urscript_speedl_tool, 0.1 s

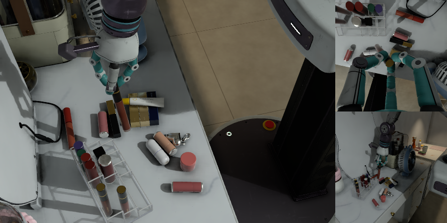R -105 547 472, -22 97 -9, -3 9 100, 10, tips 0 -13 123, 7 4 120, -12 7 122. Camera 723, 0 80 60, 100 1 0

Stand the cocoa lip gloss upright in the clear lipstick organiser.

speedl(in_tool([-0.004, -0.109, -0.007, 0.14, 0.23, -1.02]), a=5)
rq_move(255)
set_thumb([0.000, 0.000, 0.000])
set_index([0.000, 0.000, 0.000])
set_middle([0.000, 0.000, 0.000])
